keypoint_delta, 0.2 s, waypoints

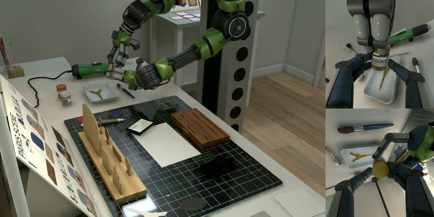R -193 513 1314, -25 75 -61, 64 -34 -69, 28, tips 0 -23 144, 12 22 146, -12 22 146. L -198 543 1288, -83 9 55, 47 64 61, 28, tips 0 23 145, 12 -22 145, -12 -23 146. Base. Camera 634, 0 47 88, 100 0 0

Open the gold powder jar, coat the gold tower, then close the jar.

R499498499504489483502518521t500526489i500477491m500478491 L500500500492491491506510509t500472487i500521492m500522492 B500500500
